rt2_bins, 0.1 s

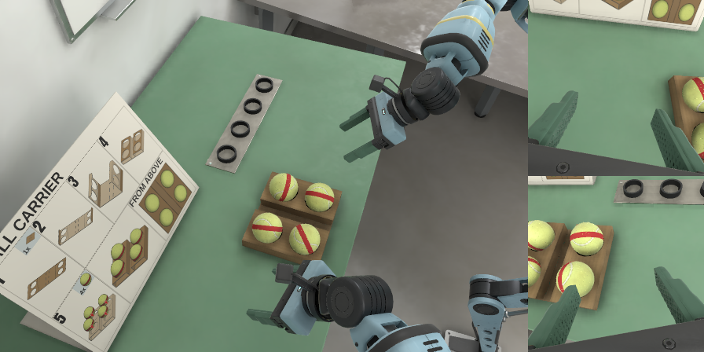R 578 -144 137, 69 18 -70, 26 -97 0, 80. L 662 239 131, 69 -17 -70, -26 -97 -2, 79. Base. Camera 581 549 904, 16 -58 -80, -97 -26 -1

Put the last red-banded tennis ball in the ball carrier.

0 128 128 128 128 128 128 70 128 128 128 128 128 128 72 128 128 128
